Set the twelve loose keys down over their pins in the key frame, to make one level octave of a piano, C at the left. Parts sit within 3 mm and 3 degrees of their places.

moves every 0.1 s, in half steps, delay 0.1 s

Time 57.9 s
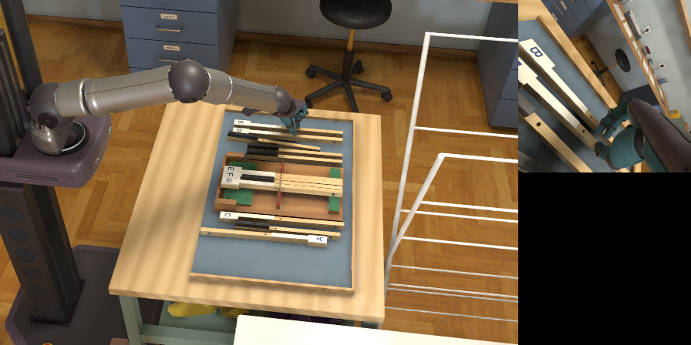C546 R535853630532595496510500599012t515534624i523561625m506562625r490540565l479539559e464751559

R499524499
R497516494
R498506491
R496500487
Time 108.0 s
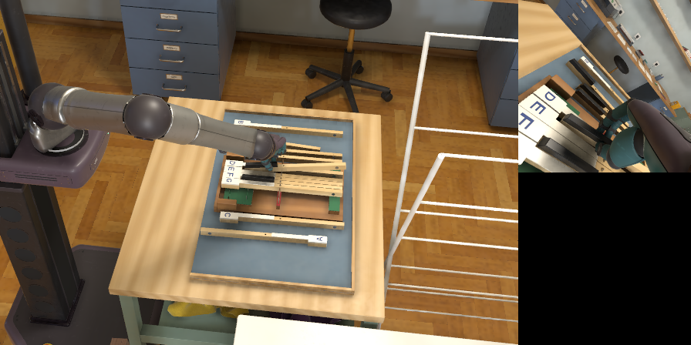C546 R516845586520598506512492599006t514536624i524556625m507557624r490543556l478542551e446743518

R500498497500504508500
R502484496498508515500
R501482499498508513500
R500486500
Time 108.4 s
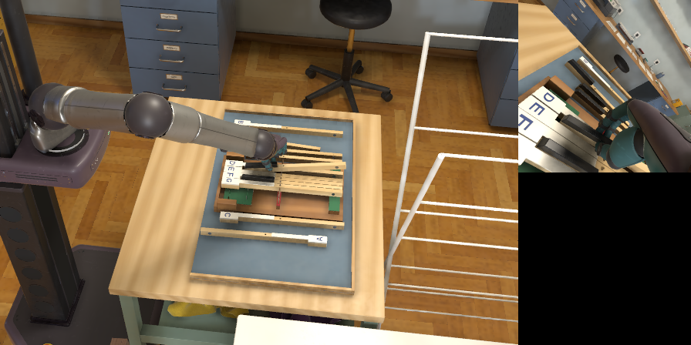C546 R516844585514599505516493599006t514536624i524556625m507557625r490543556l478542551e447741521

R494496500500502500500
hold
R497504500500500497500
R497506500
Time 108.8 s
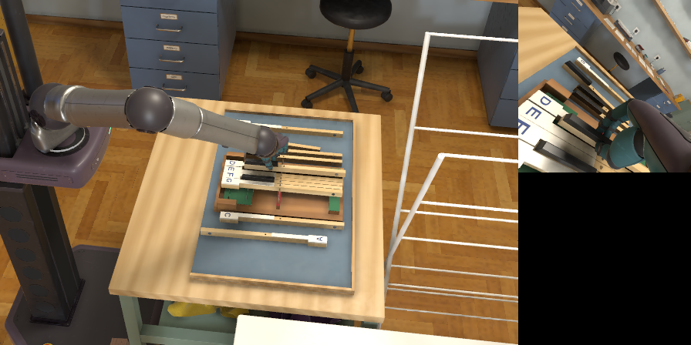C546 R516843585514599504517493598006t514536624i524556625m507557626r490543556l478542551e446740521

R497510500500500497500
R497510500
R499512499500500497500
R500510500
